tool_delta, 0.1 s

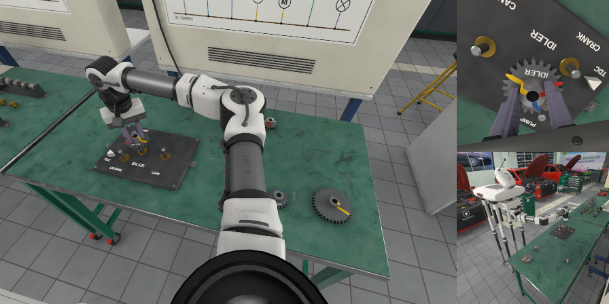R -304 507 493, 0 100 0, -87 0 -50, 29. Base. Head 13 50. Camera 600, 0 77 64, 100 0 0

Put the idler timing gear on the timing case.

R496500502500500500471 B500500500
